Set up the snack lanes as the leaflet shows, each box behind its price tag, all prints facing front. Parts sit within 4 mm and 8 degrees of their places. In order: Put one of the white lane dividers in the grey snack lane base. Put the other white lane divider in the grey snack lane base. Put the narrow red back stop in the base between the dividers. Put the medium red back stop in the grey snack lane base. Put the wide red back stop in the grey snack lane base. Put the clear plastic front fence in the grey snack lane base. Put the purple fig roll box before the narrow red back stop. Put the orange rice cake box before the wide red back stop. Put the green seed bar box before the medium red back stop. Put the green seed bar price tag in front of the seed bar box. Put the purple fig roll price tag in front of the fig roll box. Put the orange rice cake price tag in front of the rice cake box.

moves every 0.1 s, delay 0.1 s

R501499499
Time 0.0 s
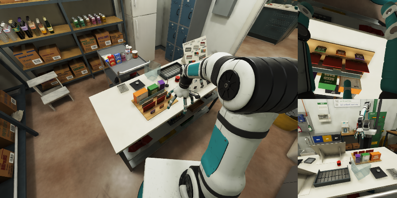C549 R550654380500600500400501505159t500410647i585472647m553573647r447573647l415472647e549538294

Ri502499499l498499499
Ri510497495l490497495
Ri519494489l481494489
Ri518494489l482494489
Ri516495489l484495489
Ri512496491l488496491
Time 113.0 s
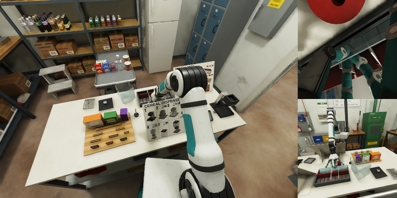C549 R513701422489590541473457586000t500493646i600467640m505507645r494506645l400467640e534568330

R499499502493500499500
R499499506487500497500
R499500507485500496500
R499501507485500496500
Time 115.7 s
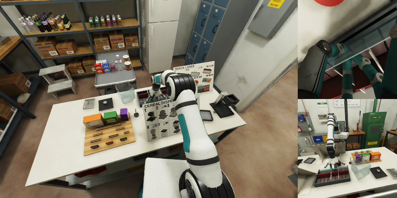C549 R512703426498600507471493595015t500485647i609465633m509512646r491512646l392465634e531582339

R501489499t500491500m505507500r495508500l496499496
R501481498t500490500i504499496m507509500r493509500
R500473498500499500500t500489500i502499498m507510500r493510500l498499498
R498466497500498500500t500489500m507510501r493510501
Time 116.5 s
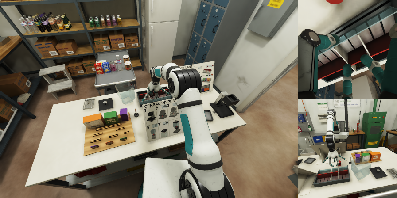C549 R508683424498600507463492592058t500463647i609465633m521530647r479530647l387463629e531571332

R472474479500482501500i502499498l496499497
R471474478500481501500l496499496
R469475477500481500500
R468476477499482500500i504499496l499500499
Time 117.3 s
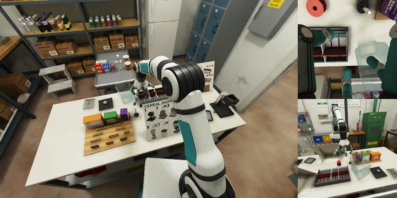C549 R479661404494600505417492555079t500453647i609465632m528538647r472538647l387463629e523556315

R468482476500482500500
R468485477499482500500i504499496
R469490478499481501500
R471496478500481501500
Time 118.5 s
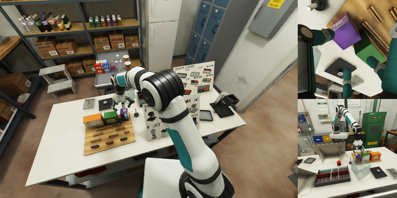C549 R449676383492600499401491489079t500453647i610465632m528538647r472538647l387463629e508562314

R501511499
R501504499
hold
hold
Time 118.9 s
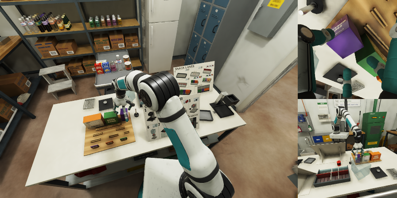C549 R449681383492600499401492489079t500453647i610465632m528538647r472538647l387463629e508564315

R501502499
R502507499
R502514499
R501518499
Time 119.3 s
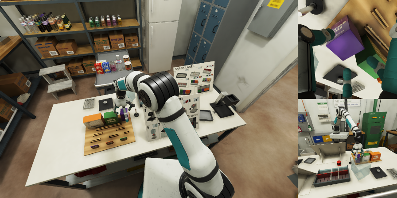C549 R449684383492600499401492489079t500453647i610465632m528538647r472538647l387463629e507565316

R501515499
R501509499
R501504499
hold
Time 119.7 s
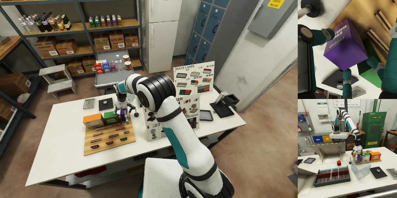C549 R449689383492600498401492489079t500453647i610465632m528538647r472538647l387463629e506567317

hold
Rt500502500m499498500r502498500
Rt500505500m497496500r503496500
Rt500505500m497496500r503496500
Rt500505500m497496500r503496500
Rt500505500m497496500r503496500
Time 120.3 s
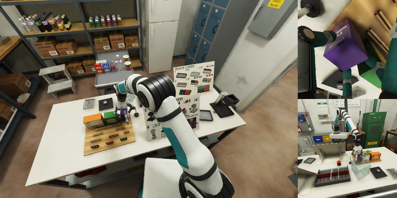C549 R449689383492600499401492489070t500458647i610465632m525535647r475534647l387463629e506568317

Rt500505500m497496500r503496500
Rt500505500m497496500r503496500
Rt500505500m497496500r503496500
Rt500501500m499498500r501499500
Rt500504498i503499497m498497498r502496498l501500501
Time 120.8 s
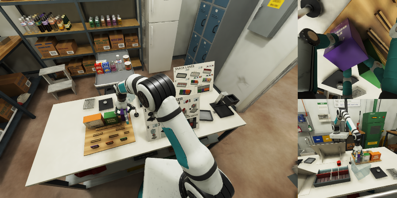C549 R449689383492600499401492489060t500463647i610465632m522531647r478531647l387463629e506568317

Rt500509496i500499500m496494497r504493497l506502505
Rt500512495i496501503m494491496r506491496
Rt500512496i494502505m495492497r505492497l506502505
Ri493502505l506502505
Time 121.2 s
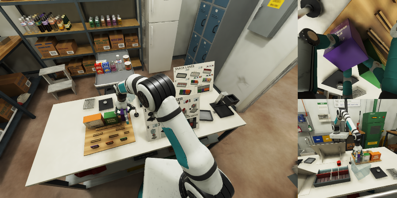C549 R449689383492600499401492489057t500464646i607465634m521530646r479530646l392465633e506568317

Ri494502505l506502505
Ri494502504l506502504
Ri494502504l506502504
R501498499i497501502m497492498l506502504
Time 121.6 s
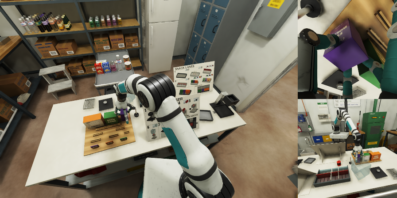C549 R449689383492600499401492489057t500464646i600467640m521530646r479530646l399467638e506568317

R501494499i497501502r503492498l507502504
R501490499i497501502l507502504
R501482499
R502474499i499501500r503491497l505502503
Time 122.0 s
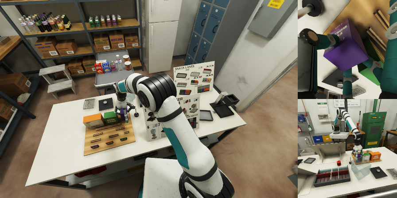C549 R449687383492600499401492489057t500464646i596469642m521530646r479530646l406469643e506567317

R503464500500501500500
R505458502500503500500i499500500l503501501
R510454507500507500500i497501502
R516454512500512500500i495501502
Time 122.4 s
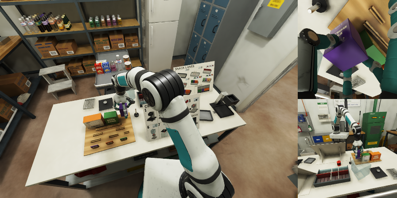C549 R451671384492600499401492492057t500464646i595469643m521530646r479529646l411471645e510560313

R521461517500516500500
R525471519500517500500
R527481521500517500500
R528488523500518500500
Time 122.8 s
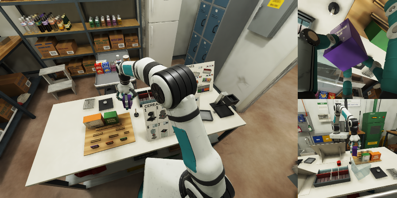C549 R460656392491600501402491516057t500464646i590471645m521530646r479529646l411471645e516555311

R530494524500518500500i499501501m498491497
R531498525500518500500
R531500525500518500500
R531503524500518500500
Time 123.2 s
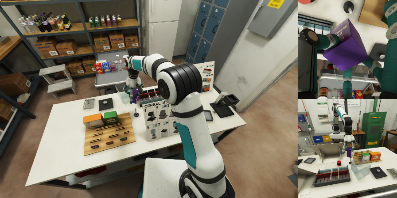C549 R472654403492600503410491543057t500463646i589471645m521529646r479529646l411471645e521556315

R531504524501517500500
R531505525501517500500m498492498r502492498
R531506525500518500500
R530508524500518500500
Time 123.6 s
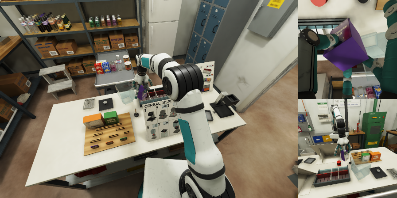C549 R486657415493600506425491565057t500463646i589471646m521529646r479529646l411471645e525560321

R530509523500518499500
R529509522500518499500
R527509522501518500500
R526509521501517500500
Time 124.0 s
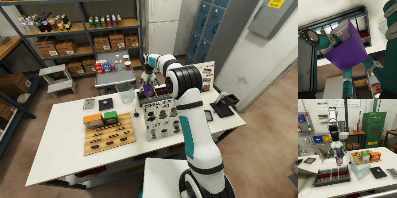C549 R499662427496600507448492585057t500463646i589471646m521529646r479529646l411471645e529568329

R522509517501516500500
R519510514501515500500r501491498
R513509510500512500500
R509508506500509500500
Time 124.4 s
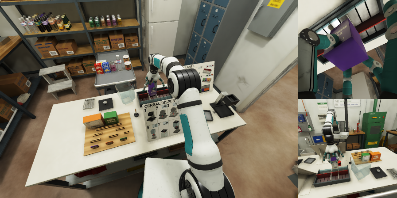C549 R507667434497600508469492595057t500463646i589471646m521529646r479529646l411471645e531574334

R505508502501505500500
R502506499
R501503498
hold
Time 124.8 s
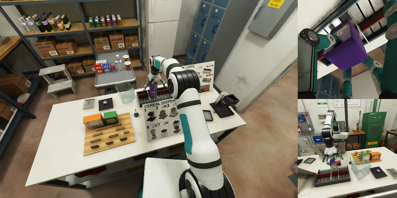C549 R508670435498600509473491596057t500463646i589471646m521529646r478529646l411471645e532575335

hold
hold
R502501499499500500500
R502505499498500500500
R502509499
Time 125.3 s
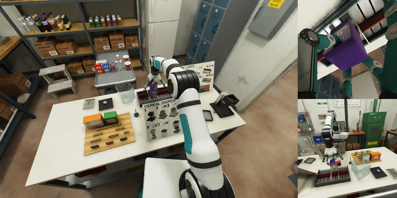C549 R509671435498600508473492596057t500463646i589471646m521529646r478529646l411471645e532575335

R502510499
R501511499
R501513499
R501514499
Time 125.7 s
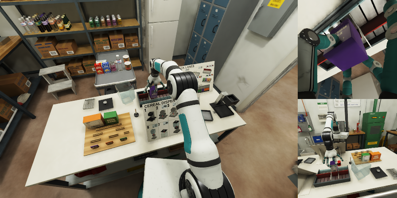C549 R509676435498600507473493596057t500463646i589471646m521529646r478529646l411471645e532578337

R501515498m499491498
R501514498
R502513498
R502510499
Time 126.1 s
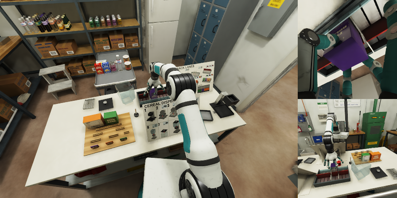C549 R509683435498600507473493596057t500463646i589471646m521529646r479529646l411471645e531581338

R501507499
R501504499
R501503499
hold
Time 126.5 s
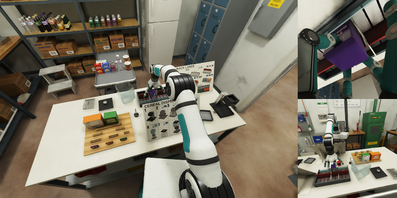C549 R509687435498600507473493596057t500463646i589471646m521529646r479529646l411471645e531583339

hold
Rt500509497m499494498r501493498
Rt500503499m500498499r500498499
Rt500499500m501500500r500501500
Rm501501500
Rt500499500r499501500
Rm501501500
Rt500497500m502502500r497502500
Rt500493500i508497496m505506500r495505500l492497496
Rt500493500i513496492r496506500l487496492
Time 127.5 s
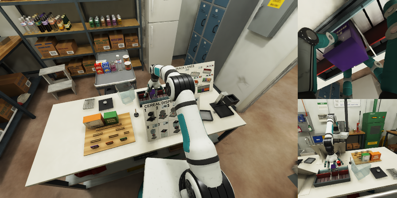C549 R509687435498600507473493596062t500460647i589471646m523531646r478531646l411471645e531583339

Rt500496500i517494489l487496492
Ri515495489m501502500l487496491
Ri511496492
Ri507498494l493498495
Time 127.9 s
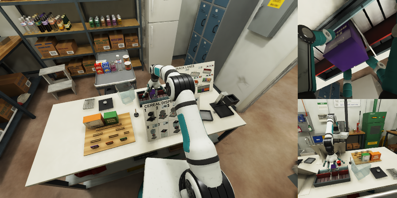C549 R509687435498600507473493596075t500454647i605466636m527536646r474537646l397467637e531583339

Ri504499496l495498496
Rl495498496
Ri504499496
Ri504499496
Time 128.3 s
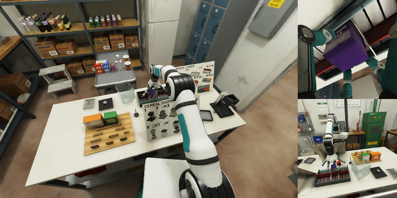C549 R509687435498600507473493596076t500454647i609465633m527537646r474537646l389464630e531583339

R501498499t500499500m501502500r499502500
R501494499t500498500i504498496m502503500r498502500
R501488498i504498496
R500477498t500498500
R498467497500499500500
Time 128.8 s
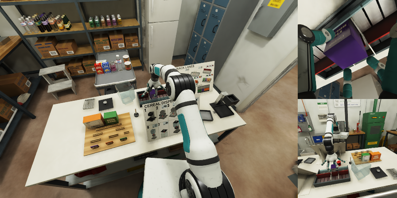C549 R509684435498600507473493596080t500452647i611464631m528539646r472539646l387463629e531580338

R493463494500493499500i503499497
R488464491500487499500
R483470489500482499500
R480476486499478499500
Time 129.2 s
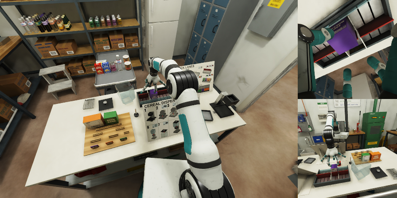C549 R506670433498600507463493593081t500451647i611464631m529539646r472539646l387463629e530575334

R476481485499477499500
R475485484500477499500
R473488483500477499500
R473490482500477499500
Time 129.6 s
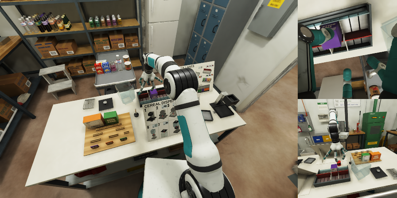C549 R494661426498600506430494572081t500451647i612464630m529539646r472539646l387463629e526569329

R472492482501477500500
R471493481501477500500
R470494481501477499500
R470496481500477499500
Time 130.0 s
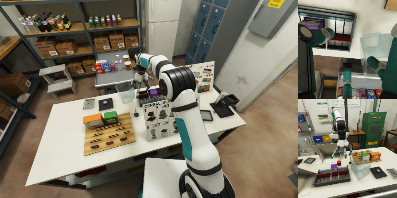C549 R481658418497600506410495543081t500451647i612464630m529539646r472539646l387463629e521565324

R469496481500477500500
R469496481501477500500
R469497480501477500500
R469498479501477500500
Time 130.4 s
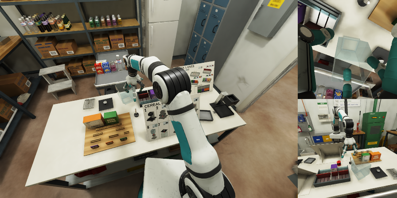C549 R469657411496600505401495513081t500451647i612464630m529539646r472539646l387463629e517564321

R469499480501477500500
R468500480501477500500
R468500480501477500500
R468500480501477500500
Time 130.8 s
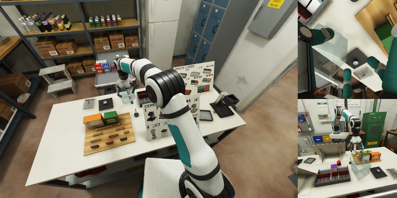C549 R454657403495600505403496477081t500451647i612464630m529539646r472539646l387463629e511564318

R469501480501477500500
R469501480501477500500
R468501480501478501500
R468502480501478501500
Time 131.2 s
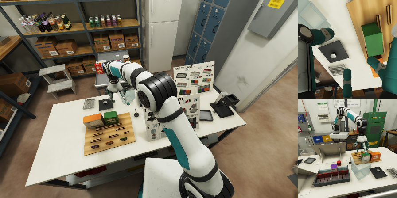C549 R438658393494600504419497441081t500451647i612464630m529539646r472539646l387463629e504566315

R469502480501477501500
R470502480501477501500
R470503481501477501500
R470504481501477501500
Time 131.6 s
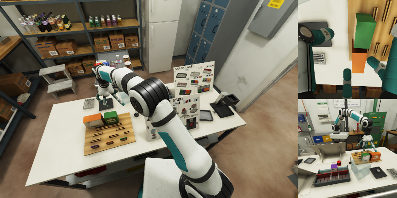C549 R424660385491600503445498417081t500451647i612464630m529539646r472539646l387463629e498570313

R471505482501477501500
R472505482501477501500
R473505482501477502500
R474506482501477502500
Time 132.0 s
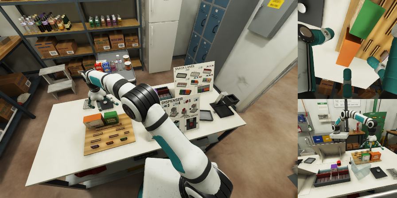C549 R412662378490600501473498404081t500451647i612464630m529539646r472539646l387463629e493574312

R474508483501477502500
R475509484501477501500
R477511485500477501500
R479513486500478502500
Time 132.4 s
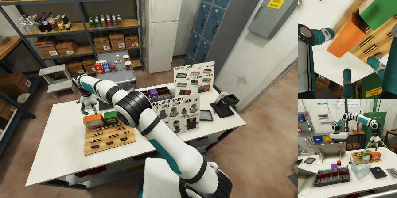C549 R399666370489599498513499401081t500451647i612464630m529539646r472539646l387463629e485584311

R482515488500479502500
R486516490500480502500
R490519492500485501500
R494519495500490501500
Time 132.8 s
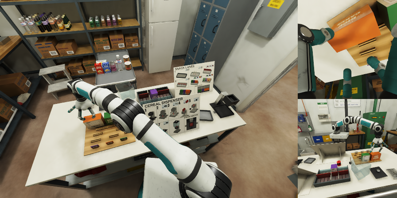C549 R391674366488599494543499410081t500451647i612464630m529539646r472539646l387463629e480595311

R498516497
R501511498
R501505498
hold
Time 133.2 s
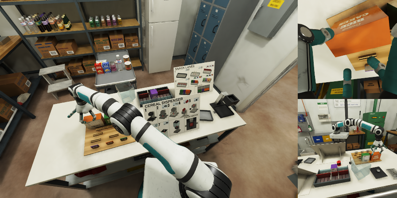C549 R390680365488599493549499413081t500451647i612464630m529539646r472539646l387463629e480598311

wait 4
R502498499
hold
hold
hold
R502502499
R502507500
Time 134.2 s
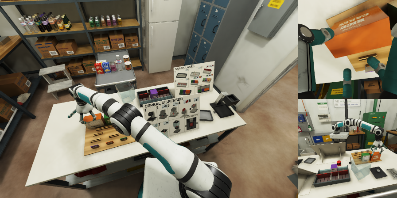C549 R390681365488599493549500413081t500451647i612464630m529539646r472539646l387463629e479598311

R502514500
R501518499501499500500
R501514499
R501509498
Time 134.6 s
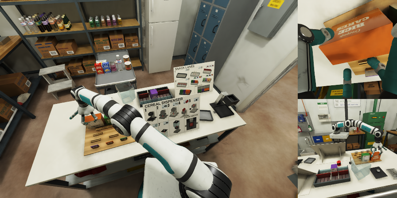C549 R390687365488599493549500413081t500451647i612464630m529539646r472539646l387463629e479601312

R502504499
hold
hold
R501498498
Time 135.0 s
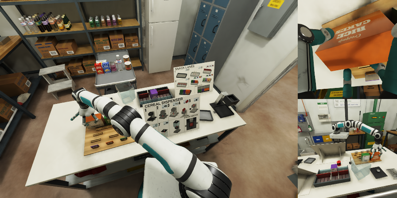C549 R390690365488599493549500413081t500451647i612464630m529539646r472539646l387463629e479603312

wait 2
Rt500504500i501500499m498497500r502497500
Rt500505500m497496500r503496500
Rt500505500
Rt500505500m501500500r503496500
Rt500505500r503496500
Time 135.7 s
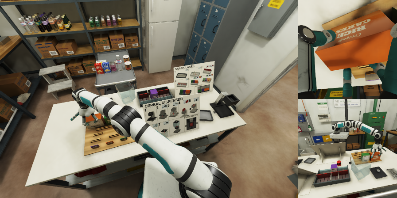C549 R390690365488599493549500413074t500456647i611464631m527537647r474536646l387463629e479603312

Rt500505500
Rt500505500r503496500
Rt500505500r503496500
Rt500500499
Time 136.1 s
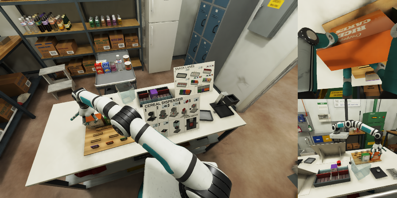C549 R390690365488599493549500413068t500461647i611464631m528539647r477532646l387463629e479603312

Rt500499500r503496500
Rr503496500
hold
Rt500503499m498498500r501499499
Rt500508498i499500500m496495499r503496498l503501503
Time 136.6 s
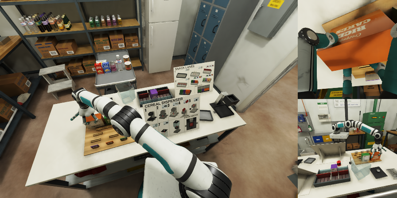C549 R390690365488599493549500413065t500461647i611464631m529539647r480527647l387463629e479603312

Rt500512496i496501503m494492498r505493496l506502505
Ri494502505m495492498r506492496l506502505
Rt500511496i495502504m495492498r506490496l506502505
Ri497501502m497493499r504490497l506502505
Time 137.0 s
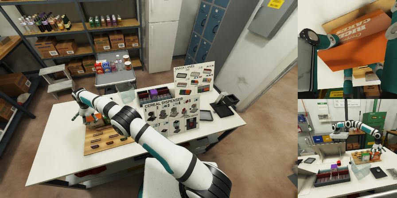C549 R390690365488599493549500413059t500464646i602467638m525536646r482528646l394465635e479603312

Ri498501501r503489497l506502505
Rl506502504
Rr502489497l505502503
R502495499
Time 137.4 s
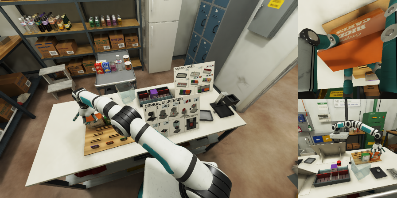C549 R390690365488599493549500413058t500464646i596469643m524535646r482527646l400467640e479603312

R502491499m499495499l505502503
R502482499r502489496l506502503
R502472499
R504460501500502500500i504498497r501488496l505501502
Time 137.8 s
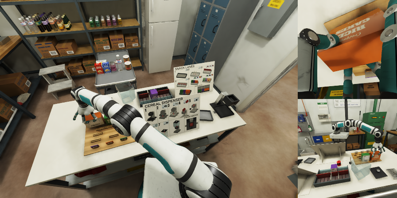C549 R390685366488599493549500413058t500464646i595469643m524535646r482527646l406469643e479601312

R507449504500503500500m499494499l504501502
R512443508500508500500
R518443513500516500500
R524448518500521500500
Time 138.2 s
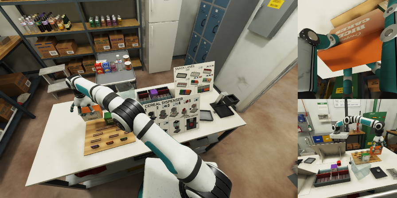C549 R394660370487599495537500407058t500463646i595469643m524535646r482526646l410471645e484587311

R528455521500522500500
R531463523499522499500m500495499r500489497
R533470523499523499500
R534475524500523500500
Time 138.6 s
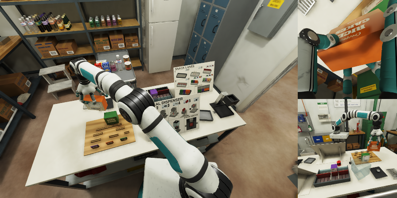C549 R405645379486599498507500400058t500463646i595469643m524535646r481526646l411471645e490579312

R536479524501523500500
R538482524500523499500
R538484523500522499500m501495499r500488497
R539487524500522500500
